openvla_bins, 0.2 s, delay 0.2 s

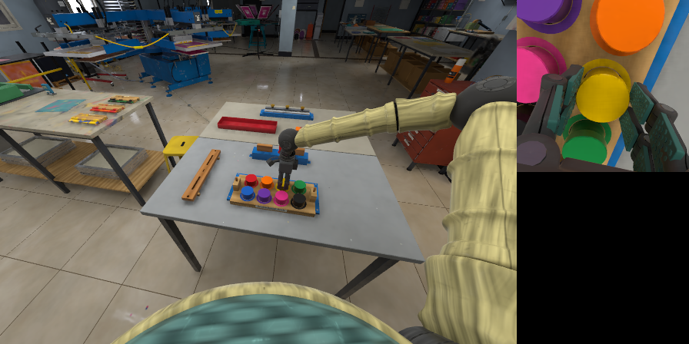R 119 44 847, 0 72 69, 18 -68 71, 53. Base. Head -4 43. Camera 680, 0 -73 -69

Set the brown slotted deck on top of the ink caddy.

128 128 128 128 128 128 151 128 128 128 128 128
